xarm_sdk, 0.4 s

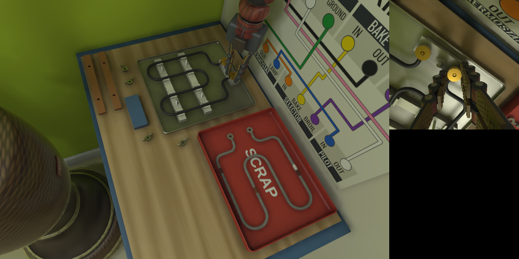R 775 121 65, 0 0 -100, 68 -73 0, 22. Camera 473 -305 651, 19 41 -89, 95 -30 7
arm.set_servo_cartesian([775.0, 121.1, 64.6, 179.9, 0.1, 43.0])
arm.set_gripper_position(143)

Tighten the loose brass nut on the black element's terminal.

arm.set_servo_cartesian([775.3, 120.1, 64.6, 179.8, 0.0, 22.6])
arm.set_gripper_position(242)
